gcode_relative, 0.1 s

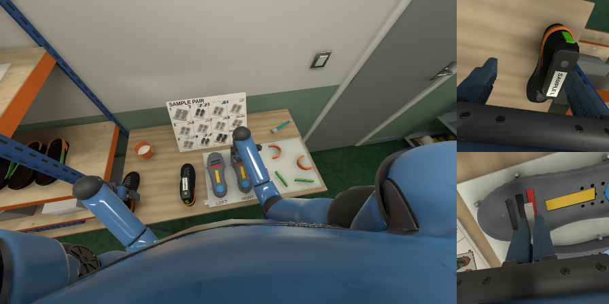R 480 -139 78, 0 -1 -100, -100 8 -1, 9. L 342 401 142, 9 7 -99, -1 100 6, 94. Base. Head -10 60. Camera 96 -12 852, 49 -9 -87, -18 -98 0

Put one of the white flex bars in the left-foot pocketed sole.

T1 G91 G1 X2.5 Y21.7 Z-0.6 A0.1 B0.2 C2.3 S0.0
